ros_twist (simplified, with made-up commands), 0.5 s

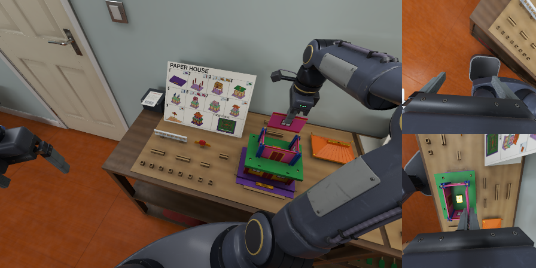R 366 -427 285, 0 0 -100, 84 -55 0, 2. L 324 278 362, 0 0 -100, 0 -100 0, 110. Base. Camera 44 -22 727, 60 -18 -78, -29 -96 0

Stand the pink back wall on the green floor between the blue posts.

right_twist: {linear: {x: -0.001, y: 0.000, z: -0.039}, angular: {x: 0.00, y: 0.00, z: 0.00}}
right_gripper: {position: 0.000}
left_twist: {linear: {x: 0.000, y: 0.000, z: 0.000}, angular: {x: 0.00, y: 0.00, z: 0.00}}
left_gripper: {position: 0.110}
cmd_vel: {linear: {x: 0.000, y: 0.000}, angular: {z: 0.000}}
